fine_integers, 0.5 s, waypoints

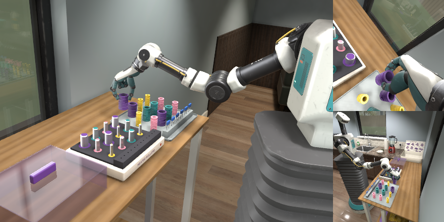R 634 -392 124, 0 0 -100, 100 6 0, 35, tips 16 21 124, 24 70 125, 6 71 125, -10 40 59, -21 40 54. Base. Camera 352 794 601, 7 -91 -40, -99 -11 7
63353,-39172,12418,21557,22800,-12,3458,1555,2083,12441,2353,6972,12515,615,7111,12519,-961,4017,5905,-2119,3960,5363,0,0,0

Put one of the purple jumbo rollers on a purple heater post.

65610,-28460,16022,20118,24091,-11,1958,1553,3278,12240,2294,6513,12422,600,6550,12333,-961,4171,5606,-2138,4115,5092,2,5,1
